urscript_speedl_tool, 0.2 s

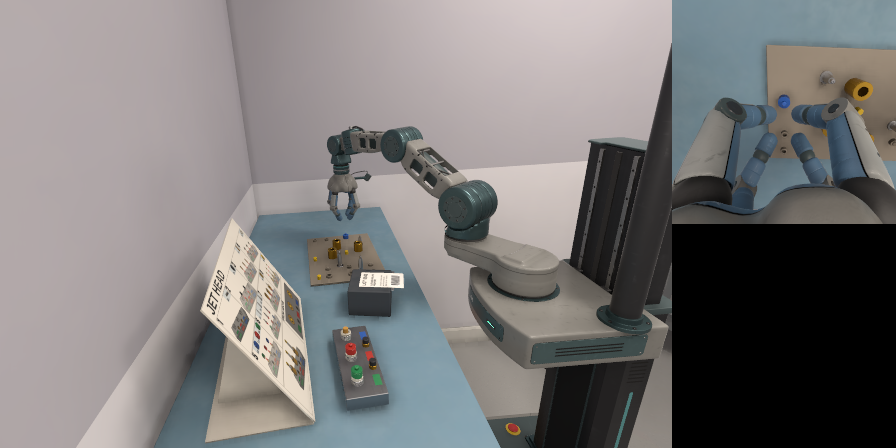R 2 462 1320, 0 100 0, -60 0 -80, 32, tips 0 -25 157, 26 0 158, 0 26 158, -25 0 157. Base. Camera 568, -2 35 94, 100 6 0

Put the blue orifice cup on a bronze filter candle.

speedl(in_tool([-0.001, -0.001, 0.116, 0.00, 0.00, 0.00]), a=5)
rq_move(204)
set_thumb([0.000, 0.000, 0.000])
set_index([0.000, 0.000, 0.000])
set_middle([0.000, 0.000, 0.000])
set_ring([0.000, 0.000, 0.000])
set_base([0.000, 0.000, 0.00])
